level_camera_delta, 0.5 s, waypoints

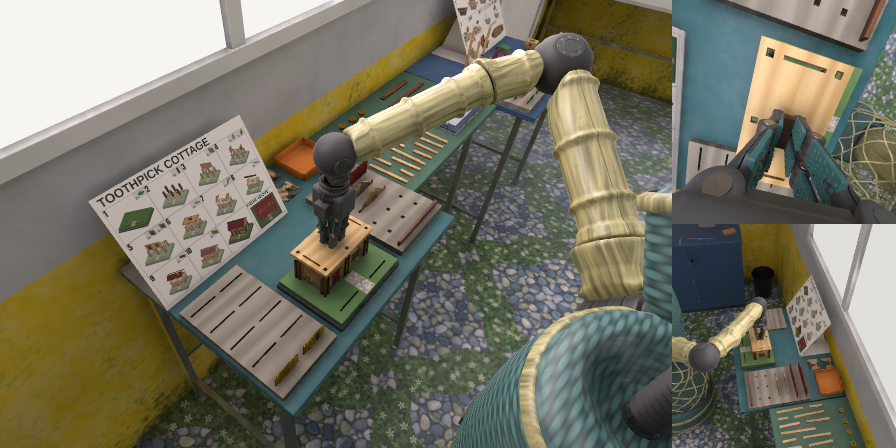R 14 749 678, 0 100 0, 80 0 -60, 13. Camera 890, 2 72 69, 100 -3 0

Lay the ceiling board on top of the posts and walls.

R500503500500500500487
